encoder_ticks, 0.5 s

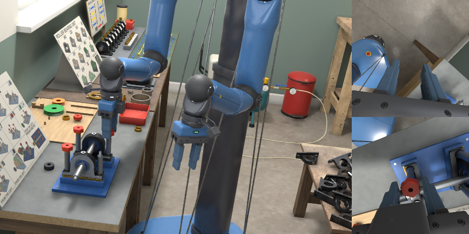R joints -22 2 106 0 -107 -100, 415 -78 132, 0 0 -100, 84 54 0, 44. L joints 10 -4 120 0 -108 -119, 419 277 179, 13 2 -99, 94 -32 12, 40. Torso joints 781. Base. Camera 1267 1032 832, -66 -63 -41, -72 69 9
1793,2066,3251,2048,828,907,44,2165,2005,3414,2050,815,693,40,781,0,0,2048

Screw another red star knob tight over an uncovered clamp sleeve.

1793,2067,3248,2048,829,219,31,2165,2005,3414,2050,815,693,40,781,0,0,2048
